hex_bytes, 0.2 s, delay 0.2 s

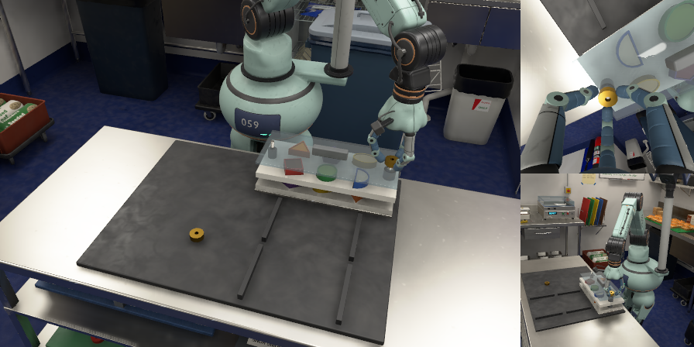R 289 589 819, -1 100 0, -22 -1 98, 31, tips 0 -24 147, 20 12 147, -20 12 147. Base. Camera 711, 0 61 79, 100 0 0

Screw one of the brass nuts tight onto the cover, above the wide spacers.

8008008007FE7FF8C2EC7800800800812806801800800800800800800
